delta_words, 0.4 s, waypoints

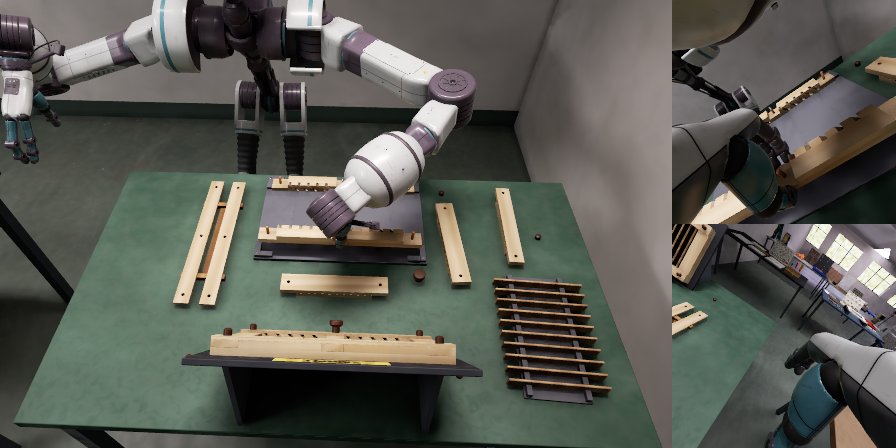R -753 774 942, 0 100 0, -5 0 -100, 119, tips 21 -14 152, 30 130 154, 6 130 155. L 9 982 793, -1 100 2, -3 2 -100, 34, tips 21 -30 153, 34 -84 154, 9 -85 154. Base. Camera 1055, 0 76 65, 100 0 0

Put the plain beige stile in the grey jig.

R left 1 down 1 tipaway 0t500500500i500500500m500500500 L right 2 down 26 cw 1 close 15t504465489i498518495m498519493 B500500500
